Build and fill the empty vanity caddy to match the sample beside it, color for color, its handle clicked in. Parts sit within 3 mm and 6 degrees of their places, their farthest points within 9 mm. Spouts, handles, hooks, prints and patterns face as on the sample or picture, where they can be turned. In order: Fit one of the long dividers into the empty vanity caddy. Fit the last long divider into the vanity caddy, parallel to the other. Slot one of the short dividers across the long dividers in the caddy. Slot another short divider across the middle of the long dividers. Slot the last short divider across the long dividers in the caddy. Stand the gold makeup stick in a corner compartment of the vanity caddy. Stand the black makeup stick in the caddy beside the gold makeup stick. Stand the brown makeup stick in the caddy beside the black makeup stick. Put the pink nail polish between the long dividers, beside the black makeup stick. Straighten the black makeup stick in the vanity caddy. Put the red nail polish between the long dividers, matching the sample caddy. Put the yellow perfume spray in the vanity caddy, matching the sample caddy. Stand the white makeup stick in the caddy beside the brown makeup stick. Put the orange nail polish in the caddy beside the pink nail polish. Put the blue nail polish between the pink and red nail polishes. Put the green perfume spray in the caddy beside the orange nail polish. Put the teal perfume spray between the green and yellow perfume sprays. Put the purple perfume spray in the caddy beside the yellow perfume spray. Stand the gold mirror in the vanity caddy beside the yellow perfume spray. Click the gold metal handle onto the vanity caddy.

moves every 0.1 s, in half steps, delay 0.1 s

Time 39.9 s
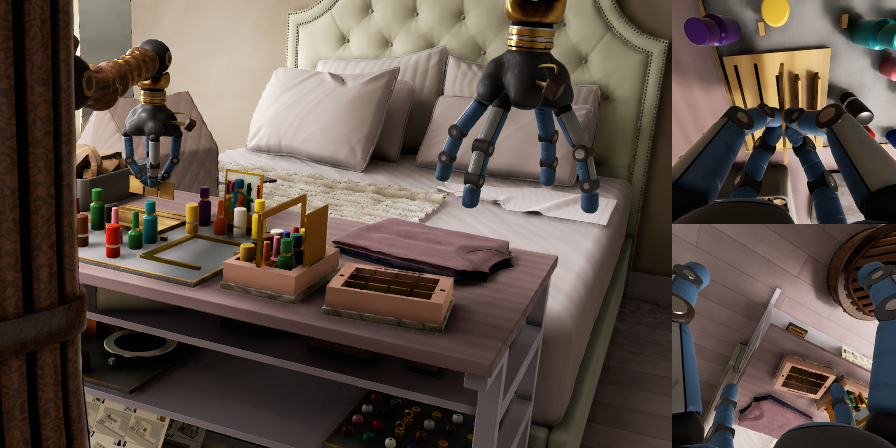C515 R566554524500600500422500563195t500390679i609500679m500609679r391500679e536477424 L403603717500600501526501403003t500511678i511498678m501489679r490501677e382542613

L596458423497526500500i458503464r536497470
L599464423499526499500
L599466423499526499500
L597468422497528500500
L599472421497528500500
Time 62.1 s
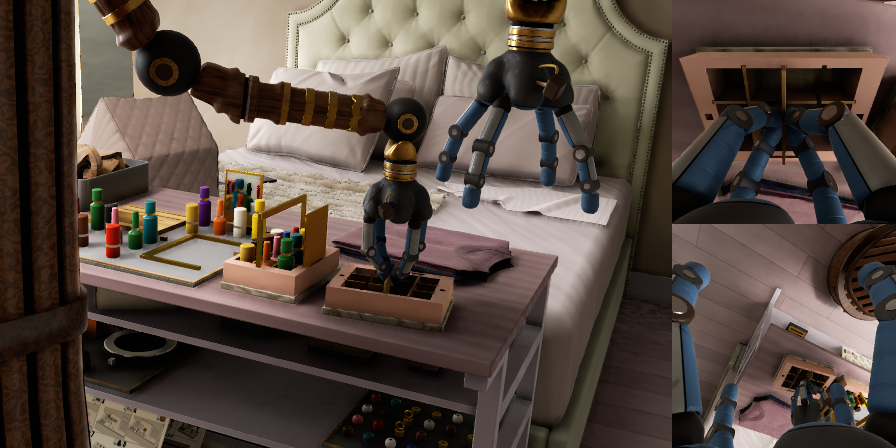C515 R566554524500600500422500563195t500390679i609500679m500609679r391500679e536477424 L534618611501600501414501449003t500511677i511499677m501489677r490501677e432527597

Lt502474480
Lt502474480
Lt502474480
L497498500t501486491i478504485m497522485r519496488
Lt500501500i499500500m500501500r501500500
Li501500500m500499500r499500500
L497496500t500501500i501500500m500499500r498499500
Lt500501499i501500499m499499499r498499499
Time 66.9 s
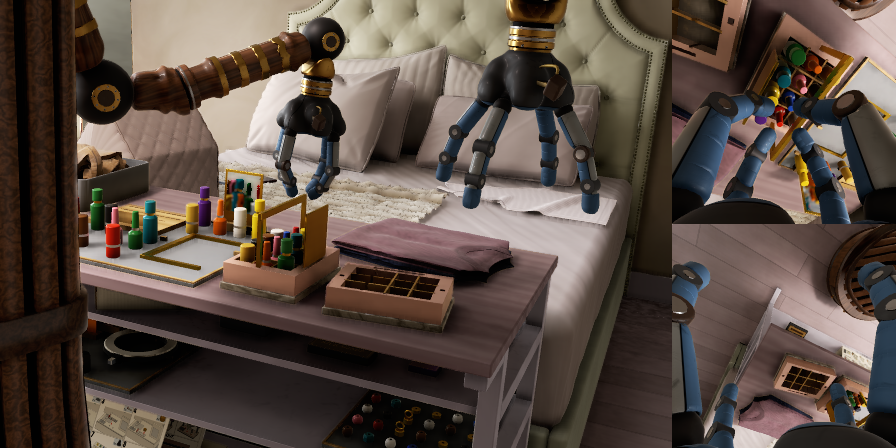C515 R566554524500600500422500563195t500390679i609500679m500609679r391500679e536477424 L489586641492600499441494419036t500528679i528500679m500472679r472500679e402541599

L483498509500496500500
L484500507500496500500
L484502507500496500500
L484500510500496503500
L486498511500496500500e494498517
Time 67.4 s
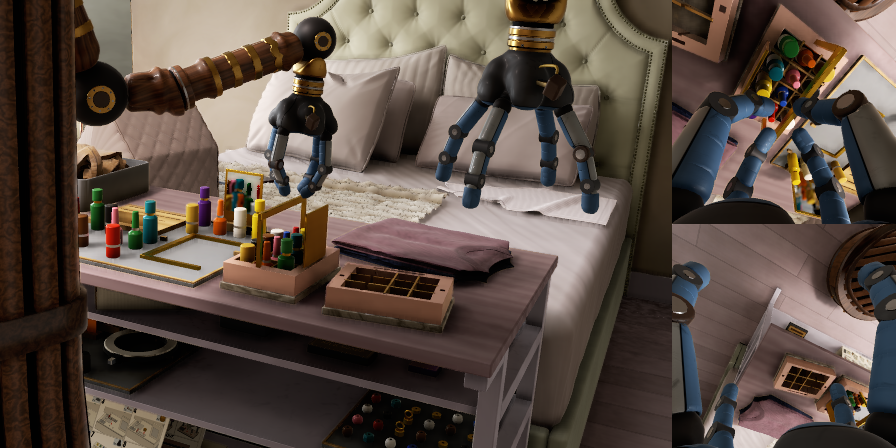C515 R566554524500600500422500563195t500390679i609500679m500609679r391500679e536477424 L485586643491600498445494417036t500528679i528500679m500472679r472500679e401542598

L489496511500496500500e486496531
L483498511500496500500e480496540
L477500511499496501500e475496542
L470504516499492501500e470496541
L466502520499490501500e470494538
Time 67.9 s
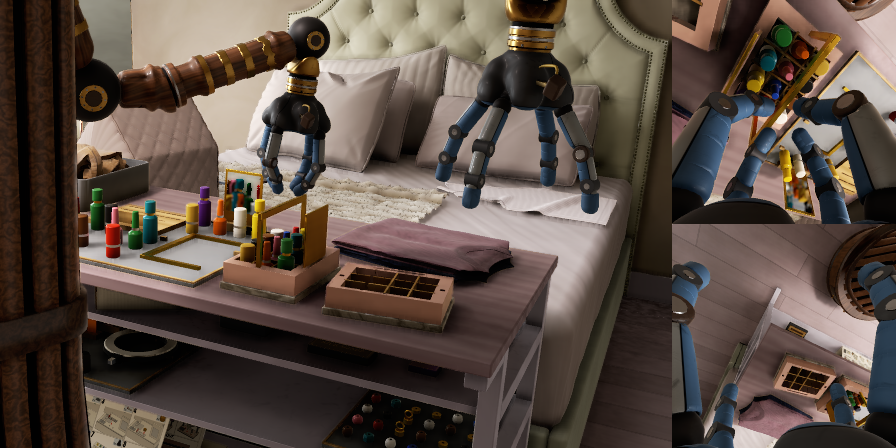C515 R566554524500600500422500563195t500390679i609500679m500609679r391500679e536477424 L480586647490600498449493414036t500528679i528500679m500472679r472500679e394542608

L463502523499490501500e470494535
L463502523499490501500e472494531
L463502523499490501500e475496528
L463502523499490501500e476496524
L452504531497488503500e469494526
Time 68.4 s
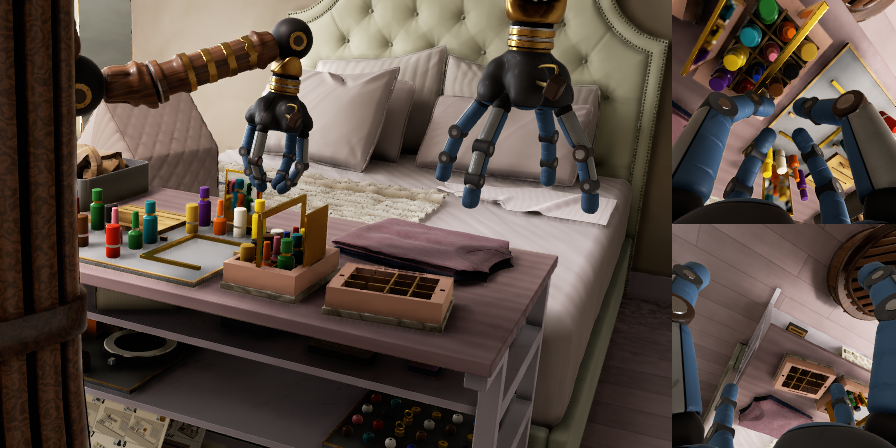C515 R566554524500600500422500563195t500390679i609500679m500609679r391500679e536477424 L471587653489599496458492410036t500528679i528500679m500472679r472500679e385541614

L435506545499482504500e459494530
L424508554499478504500e453494527
L411512561497476506500e451494521
L398516568497472506500e449496517
L393518574496468504500e453498510
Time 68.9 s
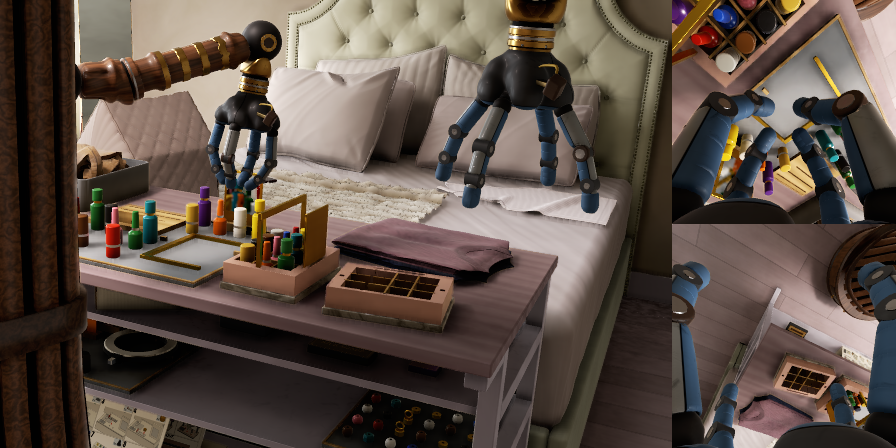C515 R566554524500600500422500563195t500390679i609500679m500609679r391500679e536477424 L449591668487599492478489403036t500528679i528500679m500472679r472500679e371540619

L391520575496468504500e465498507
L391522575496470507500e469496509
L391526575496470507500e472492514
L391528575497470506500e472488520
L393530574496470504500e470486524
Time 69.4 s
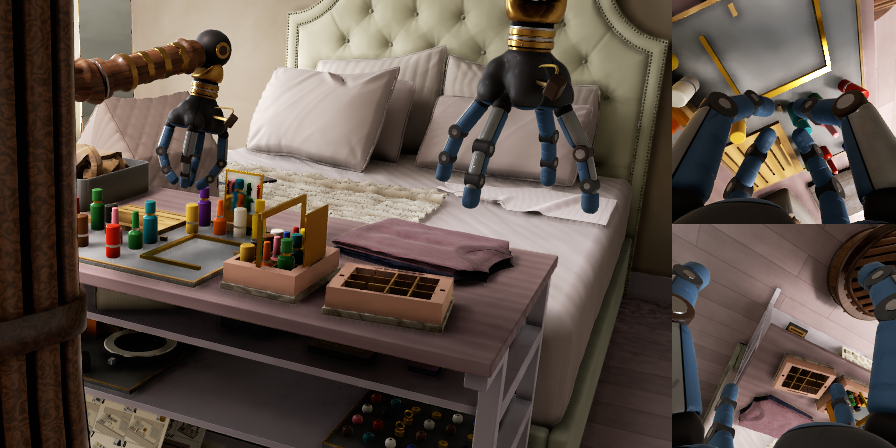C515 R566554524500600500422500563195t500390679i609500679m500609679r391500679e536477424 L420598688486598483508484402036t500528679i528500679m500472679r472500679e362539621

L396534571496470504500e473484530
L400538567497472503500e476482533
L412540560497476503500e479480533
L425540550499480504500e486480534
L444540537500484503500
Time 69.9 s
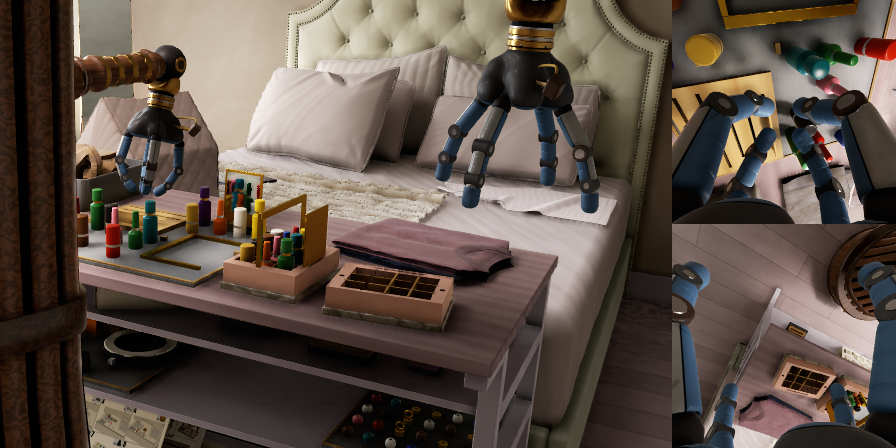C515 R566554524500600500422500563195t500390679i609500679m500609679r391500679e536477424 L395608705488596475533480408036t500528679i528500679m500472679r472500679e356534630

L459538527500488500500
L477534514
L489524506
L496512501501500501500
hold
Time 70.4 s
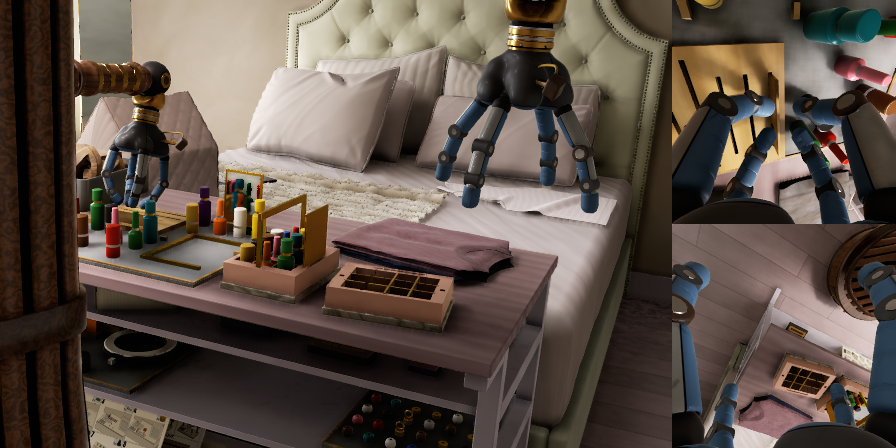C515 R566554524500600500422500563195t500390679i609500679m500609679r391500679e536477424 L389616709489596474538480410036t500528679i528500679m500472679r472500679e356532633

L499500499
hold
hold
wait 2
L500500500
hold
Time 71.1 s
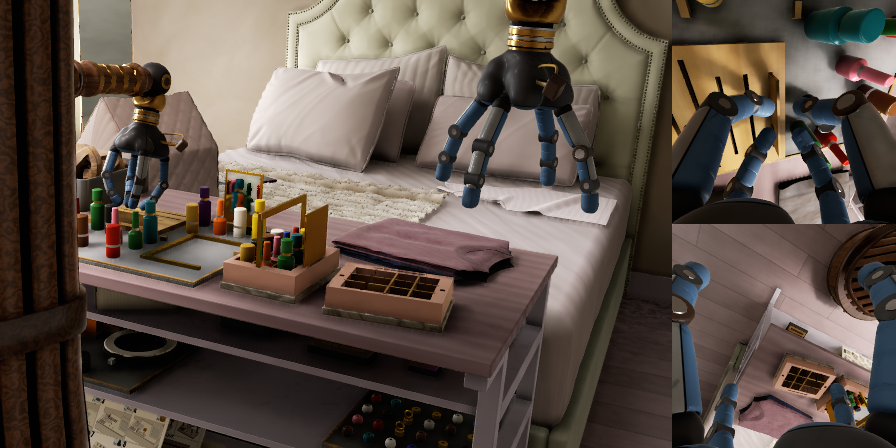C515 R566554524500600500422500563195t500390679i609500679m500609679r391500679e536477424 L389617709489596474538480410036t500528679i528500679m500472679r472500679e356532633

hold
hold
L499512499t500495500i495500500m500506500r504500500
L499524499501498499500i494500500r505500500
L499528499t500495500m500506500r505500500
L499524501t500495500i494500499m500507499r505500500
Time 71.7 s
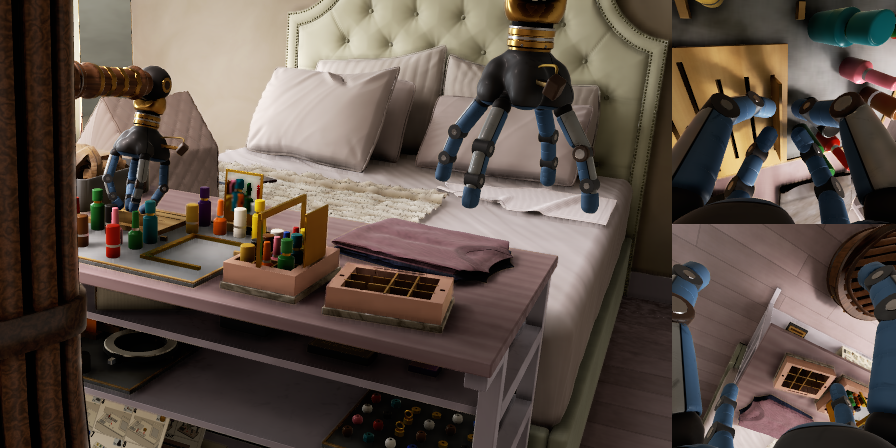C515 R566554524500600500422500563195t500390679i609500679m500609679r391500679e536477424 L389620710489596475539481410028t500524679i524500679m500477680r475500679e357532633

L499516501t500495500i494500500m500506500r505500500
L500508503t500495500i494500500m500506500r505500500
L500504503t500494500i495500500m500506500r506500500
L500500503t500495500i494500500m500507500r506500500
Lt500494499i494500499m500507499r506500499
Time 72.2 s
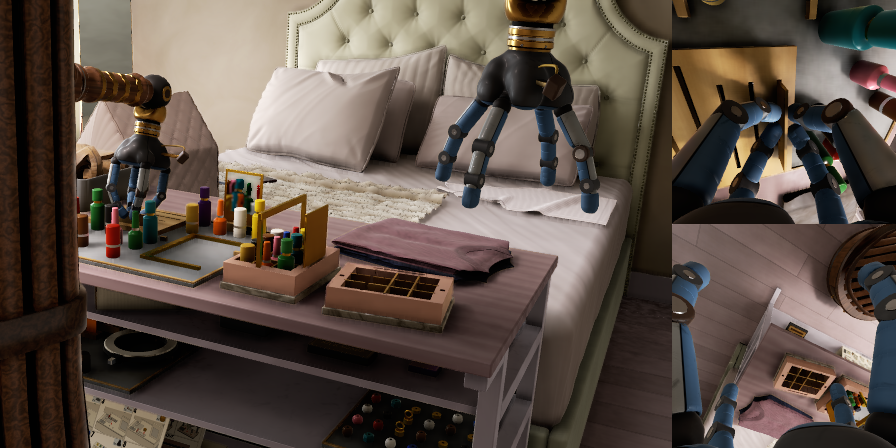C515 R566554524500600500422500563195t500390679i609500679m500609679r391500679e536477424 L390624710489596475539481410013t500516679i517500679m500484680r482500679e358531635

Lt500500499i494500499m500501498r506500499
L497500500t500492496i490500494m500512493r510500494
Lt500481488i475501483m499528481r525500483
L497496500t500471480i462501469m499541469r538499470
L499486499t500471478i460502466m498542465r538498468
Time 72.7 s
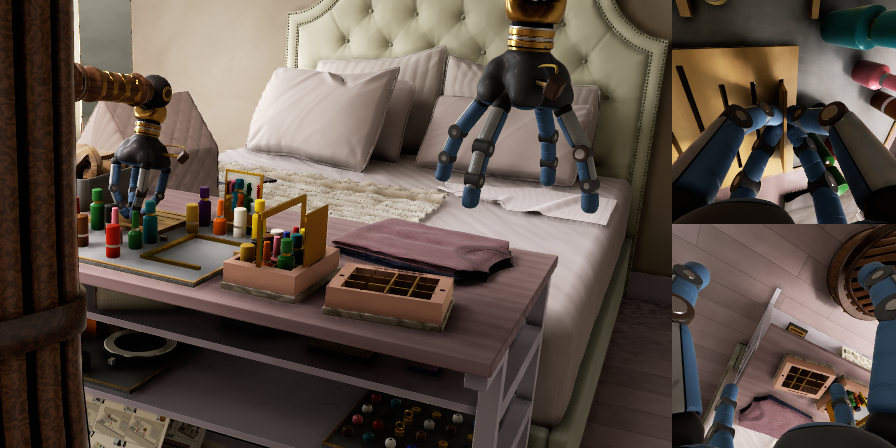C515 R566554524500600500422500563195t500390679i609500679m500609679r391500679e536477424 L390624711489596475539481410004t500512678i512499678m502489678r489502677e358531635

L499474496r536497471
L501456493500502500500t500473480i461502467r535496471
L510444487500504500500m498540466e491502494
L534438472500510500500i461502466e497508486
L558438453500518500500e507516476
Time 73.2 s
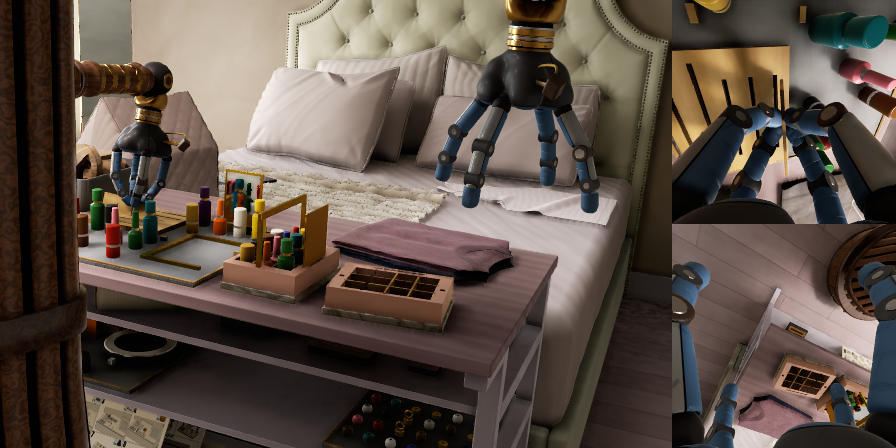C515 R566554524500600500422500563195t500390679i609500679m500609679r391500679e536477424 L392613709489597476536482409002t500511677i511498677m501489678r490502676e356533631

L578442439501524499500e517520469
L590448429501528499500r535495472e524518470
L596452423501530499500e527516473
L596456423501530499500e528512480
L596462423500530497500i460503465m497540467r534494472e517502497
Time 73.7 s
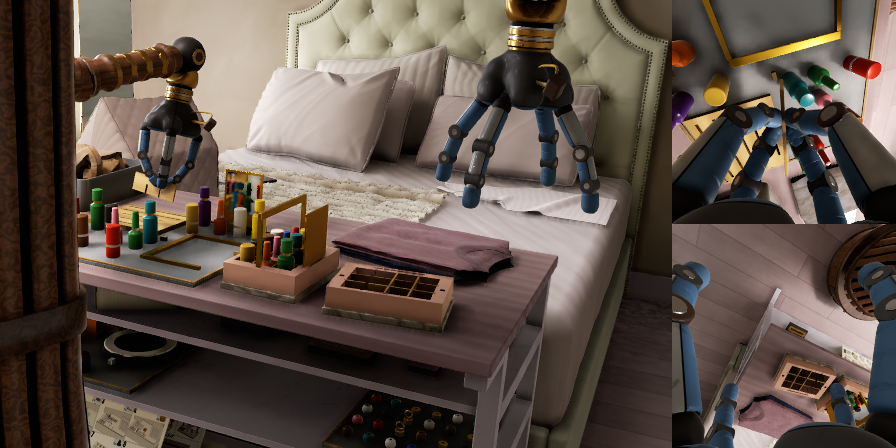C515 R566554524500600500422500563195t500390679i609500679m500609679r391500679e536477424 L415598692485597482513484402002t500511677i511498677m501489678r490502676e362539622

L597466422501530496500e503490520
L597468422501530496500e503484531
L597470422501530496500e516482535
L599472421500532494500e530484532
L599474421500532494500t501474481i459503464r534493473e544488527
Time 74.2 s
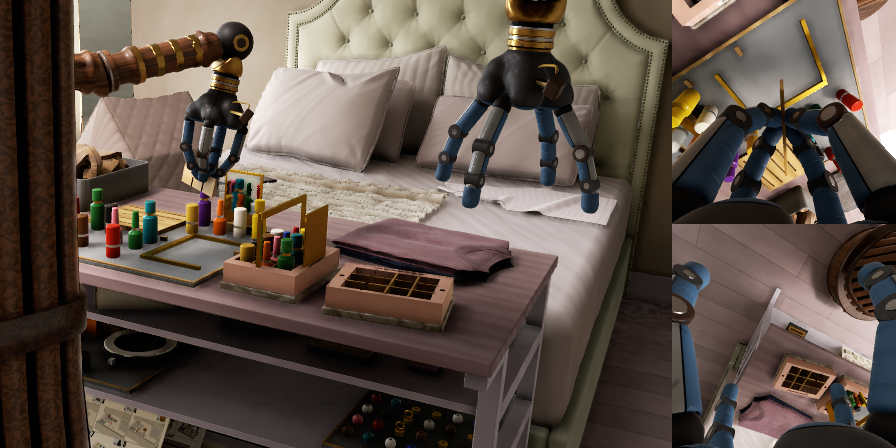C515 R566554524500600500422500563195t500390679i609500679m500609679r391500679e536477424 L442589671483598490484487402002t500511677i511498677m501489678r490502676e365536628

L599474421500530494500e545476542
L600476419500530494500e544452575
L599478421500532494500e551432596
L597482422499532493500e567420597
L597482422499530493500t501474481i459503463m496540467r533492473e585412587
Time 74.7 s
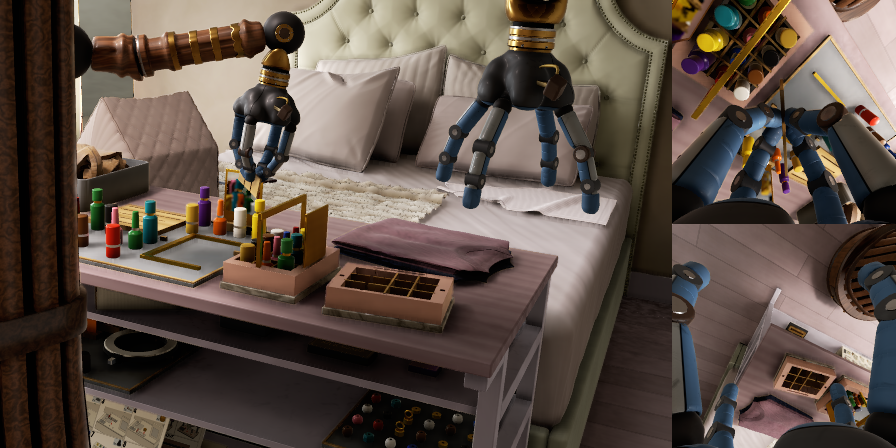C515 R566554524500600500422500563195t500390679i609500679m500609679r391500679e536477424 L470583649484599496455490411002t500511677i511498677m501489678r490502676e379522647

L599484421499530493500e598428552
L602486421499532493500e605458511
L600488419497532494500e605474488
L600492419499530493500t501474481i459504462r533491473e605476477
L599498421499530493500e602472471
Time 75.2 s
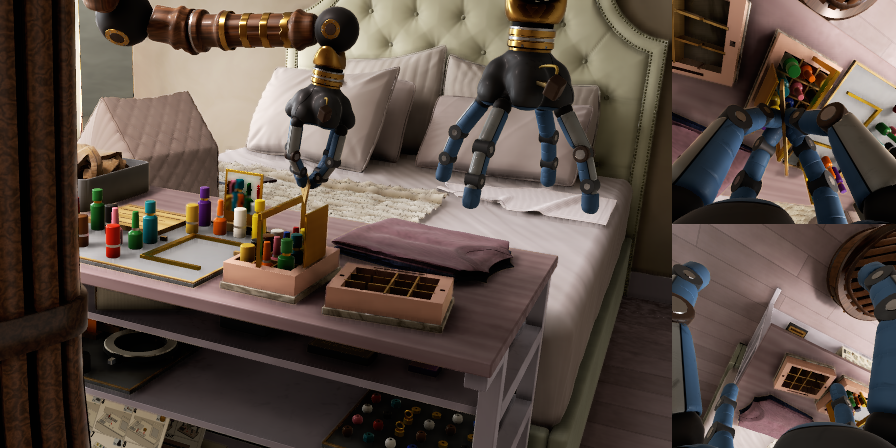C515 R566554524500600500422500563195t500390679i609500679m500609679r391500679e536477424 L498580628487599500431491428003t500511677i510498677m501489678r490502676e408509651

L592506428499530493500t501474481r533490474e595476464
L583510436499526493500t501474481e583480462
L568520446499522493500t501474481i459505462e568486463
L551532457499516493500t501474481e552492464
L530548476499510496500t501474481i458505461r533489474e528510463
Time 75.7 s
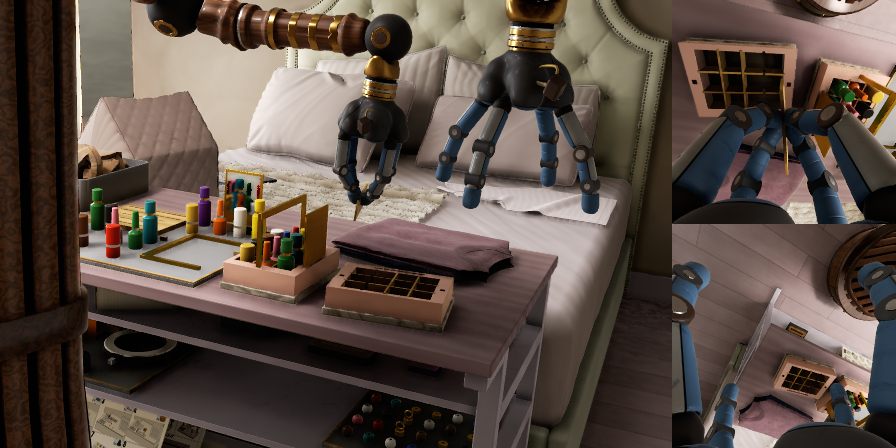C515 R566554524500600500422500563195t500390679i609500679m500609679r391500679e536477424 L520584611491600502416494447003t500511677i510498677m501489678r490502676e428505642

L511562491t501474481e510524465
L500576497t501474481e501528467
L497580500t502474482e503522469
L496572501t502474481e504516473
L497556503t502474481i458505460r532488474
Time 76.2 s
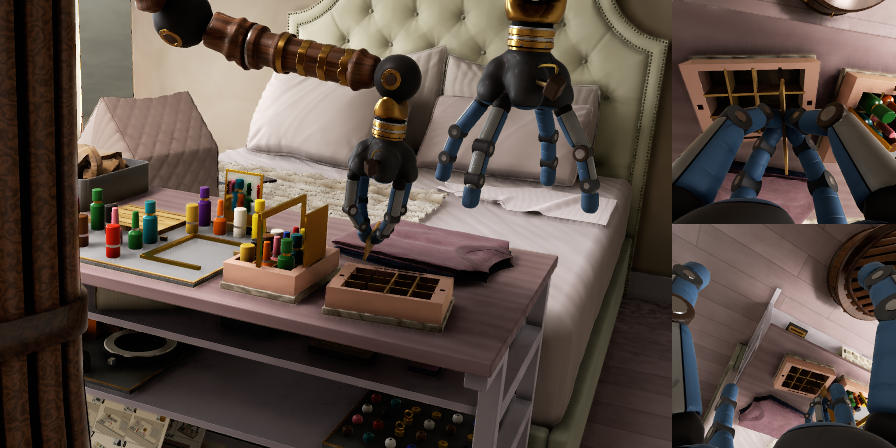C515 R566554524500600500422500563195t500390679i609500679m500609679r391500679e536477424 L523603609492600502414494449002t500511677i510498677m501489678r490502676e430511633

L497538500t502474481
L499524499t502474482i458506460
L497510500t502475481m496540467
Lt502475481i457506459r532487474
Lt502475481
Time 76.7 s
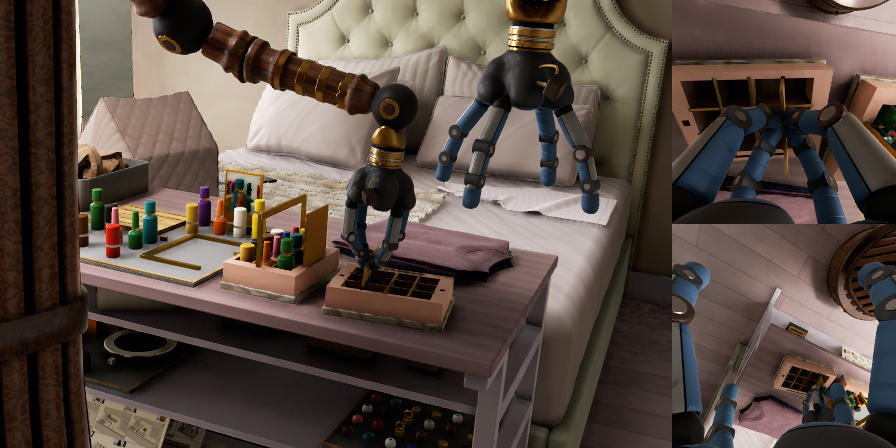C515 R566554524500600500422500563195t500390679i609500679m500609679r391500679e536477424 L523611609492600502414494449002t500511677i510498677m501489678r490502676e431512631

Lt502475482r532487475
Lt502475482
Lt502475482
Lt502475482i457506458r532486475
L496498499t502475482
Lt502475482i457507458
Lt502475482
Lt502475482
Lt502475482r532485475
L496498501497502494500t502475482i456507457
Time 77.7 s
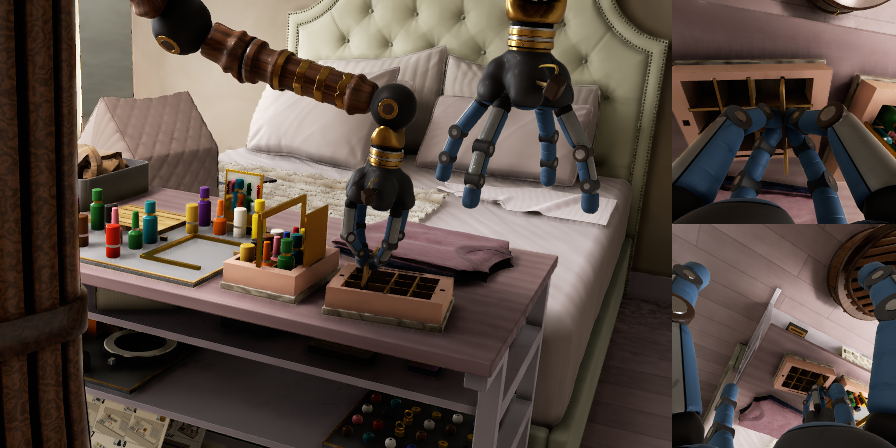C515 R566554524500600500422500563195t500390679i609500679m500609679r391500679e536477424 L523611609492600502414495449002t500511677i510498677m501489678r490501676e430512631

L492500503493506484500t502475482m495540467r531485475
L489502503493506484500t502475482
L493502501497504492500t502475482r531484475
L497502500t502476482
L499504499t502476482i456507456
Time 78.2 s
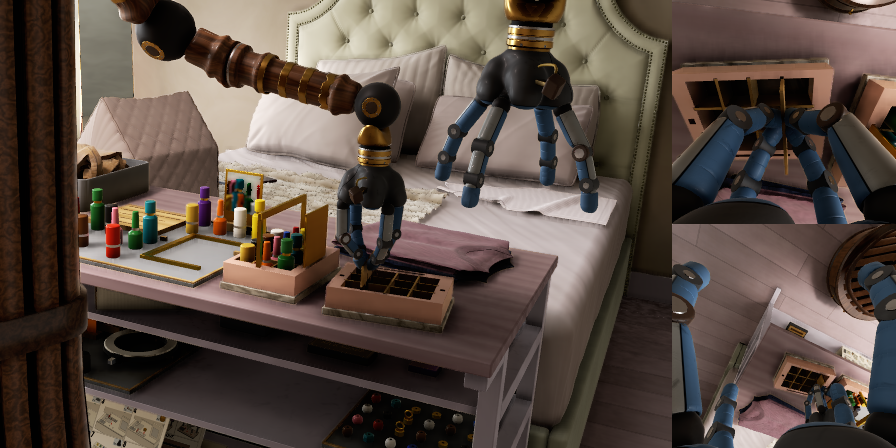C515 R565554524500600500422500563195t500390679i609500679m500609679r391500679e536477424 L523612609501600498412500453002t500511677i510498677m501489678r490501676e423516634

L499508499t502476483
L497510500t502476483
L497508500t502476483i456508456r531483476
Lt502476483
L496500501t502476483
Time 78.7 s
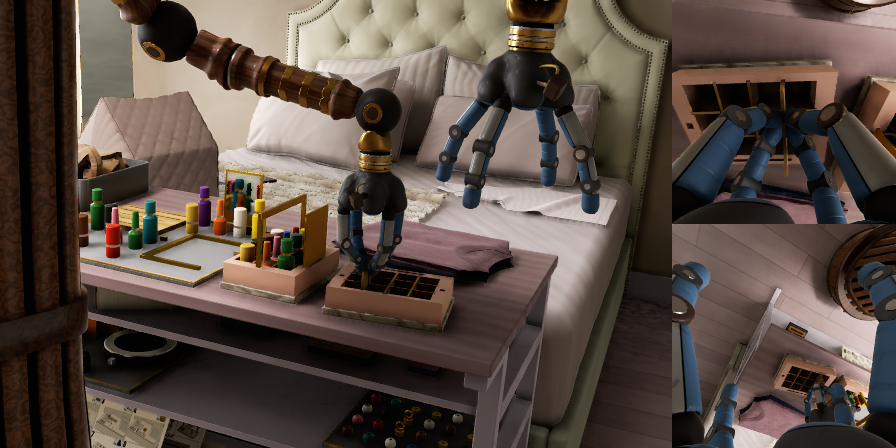C515 R566554524500600500422500563195t500390679i609500679m500609679r391500679e536477424 L523614609501600499412500453003t500511677i510498677m501489678r490501677e423516633

Lt502476483i455508455
Lt502476483
L497506500t502476483r531482476
L497516500500500503500t502476483
L497518500t502476483i455508454r530482476
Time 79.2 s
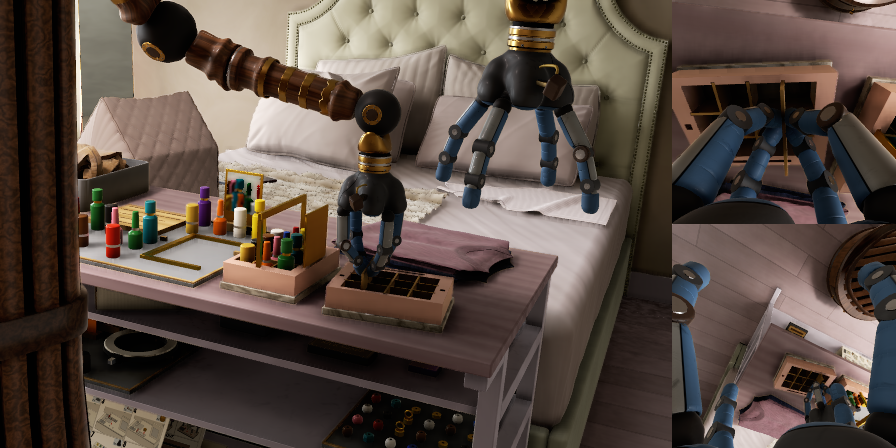C515 R566554524500600500422500563195t500390679i609500679m500609679r391500679e536477424 L523615609500600499412500453003t500511677i510498677m501489678r490501677e424516632

L497514500t502476483
L497508500t502476483
Lt502476483r530481476
Lt502476483
Lt502476483
Lt502476483i455508453
Lt501487492i473504480m497522486r517490489
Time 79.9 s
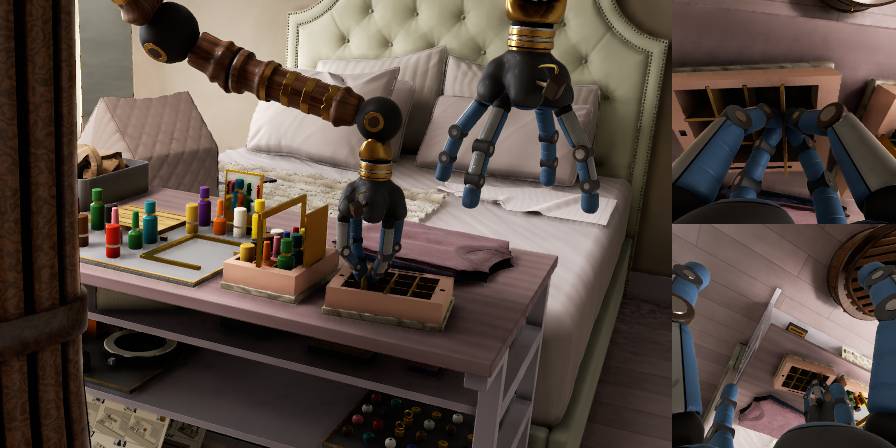C515 R566554524500600500422500563195t500390679i609500679m500609679r391500679e536477424 L523617609500600499412499453003t500511677i510498677m501489678r490501677e425516631

L496498501t500499500i499500500m500501500r501500500
Lt500501500i501500500m500499500r499500500
L497496500t500501500i501500500m500499500r498500500
Lt500501499i501501499m499499499r498499499
Lt500502499i501501499m499499499r498499499
L497490500t500509499i509502499m499491499r490499500e510490504
L497482500t500518500i517502500m499484499r482499501
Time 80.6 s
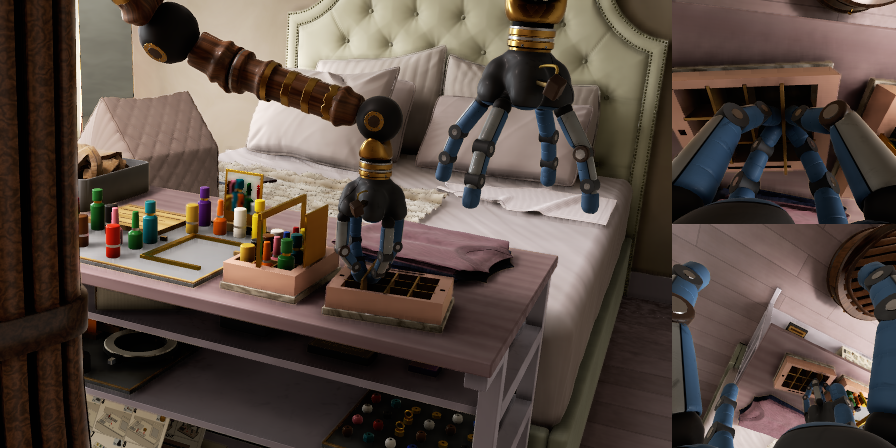C515 R566554524500600500422500563195t500390679i609500679m500609679r391500679e536477424 L523617609500600498412499453011t500515678i515498677m501485679r486501677e425516632

L496478501t500518501i521502501m499480500r480499502
L492476503500498500500i514501502m500487501r487499502
L486478514t500504501
L479484527503496500500i501500501
L477494528
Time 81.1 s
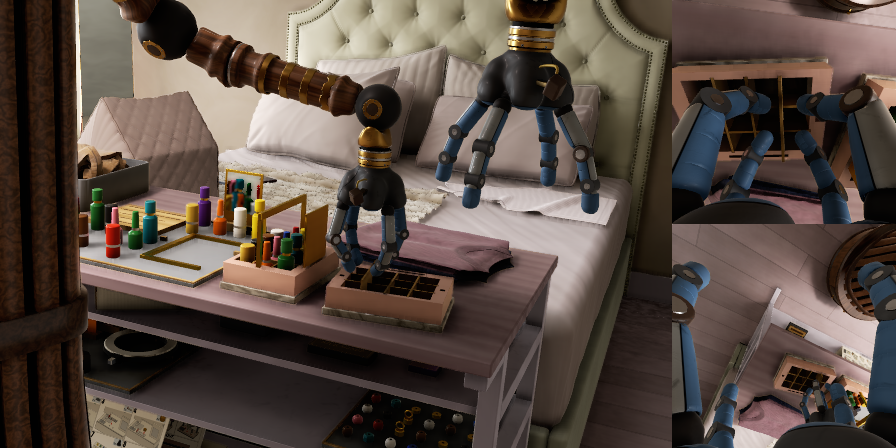C515 R566554524500600500422500563195t500390679i609500679m500609679r391500679e536477424 L521611611500600499413500451048t500534679i534500679m500467679r467500679e421516635

L483502520500496500500
L489510509
L494520503
L497524500
L497528500
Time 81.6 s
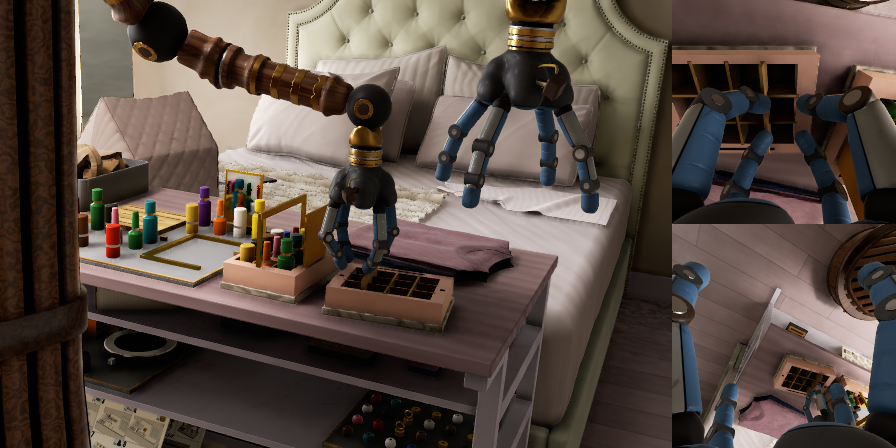C515 R566554524500600500422500563195t500390679i609500679m500609679r391500679e536477424 L518614615500600499414500449048t500534679i533500679m500467679r467500679e419517635

L497524500
L497516500
L497508500
Le508496500
Lm500498501
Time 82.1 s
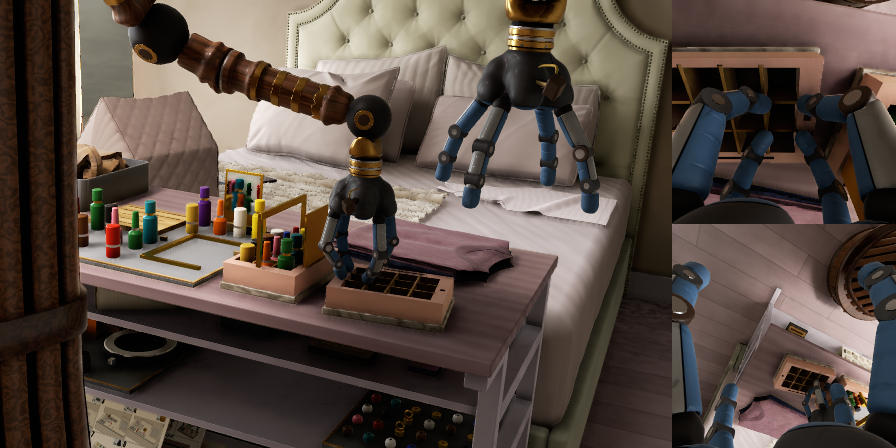C515 R566554524500600500422500563195t500390679i609500679m500609679r391500679e536477424 L519618615500600500414500449047t500533679i533500679m500467678r467500678e420517634

Li501500501
Lt500501501
L496502499r499501501
L496490499m499498501
L496470499
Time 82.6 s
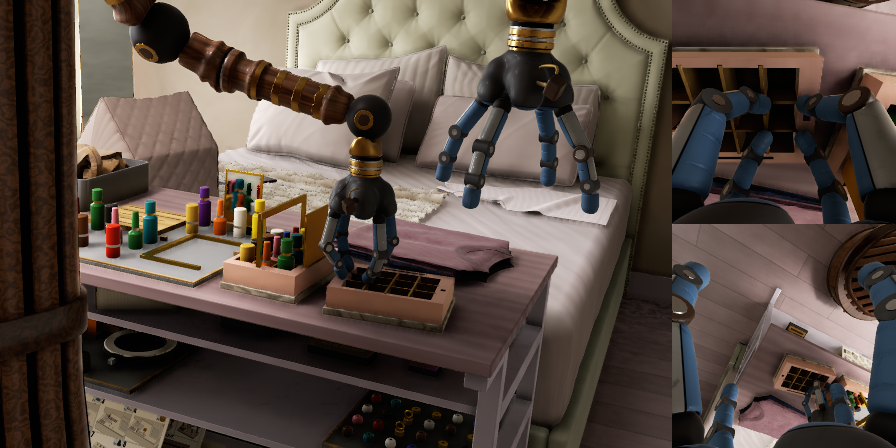C515 R566554524500600500422500563195t500390679i609500679m500609679r391500679e536477424 L518617615500600500414500449048t500534679i534500679m500466679r466500679e420517635

L497440500m499500500
L497420500m500501500e499480527
L497414500i500500499e503474528
L490422504e497478525
L477434520e485484527
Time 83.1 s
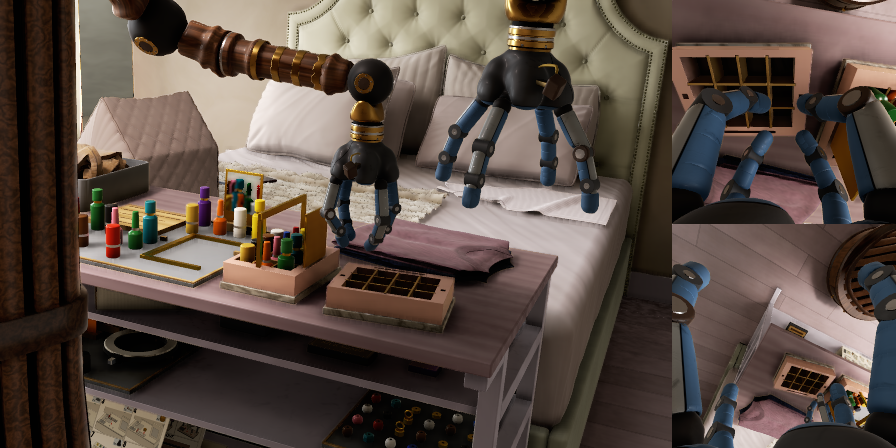C515 R566554524500600500422500563195t500390679i609500679m500609679r391500679e536477424 L518598616501600500414501449048t500534679i534500679m500466679r466500679e417513642

L458446540t500500499e463492534
L434458564e439496541
L417470581e420498544
L407480591500502500500e410500540
L404490594e407500534
